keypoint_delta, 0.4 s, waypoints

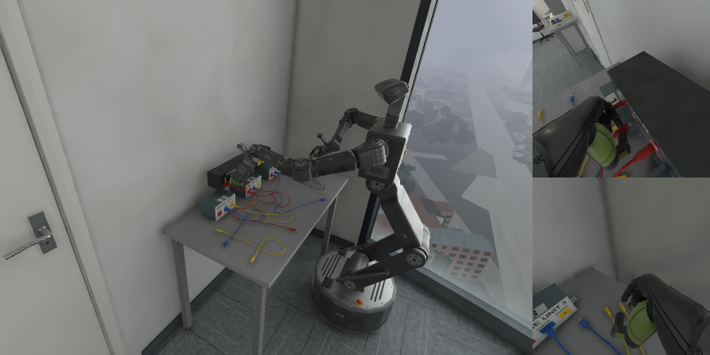R 325 712 1695, -63 77 12, 18 0 98, 11, tips 17 29 106, 18 65 108, 7 44 74, -10 40 66, -22 39 60. L -129 726 1304, -15 93 33, 63 -17 76, 1, tips 19 -35 106, 19 -56 108, 6 -45 64, -10 -42 57, -22 -41 52. Base. Camera 1609, 2 46 89, 100 -5 0

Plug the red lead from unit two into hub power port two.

R500500500500501505499501496t500500500i500500500m500500500r500500500l500500499 L488498506500500496506499503t500495498i500504498m500500500r500500499l500500500 B500500500
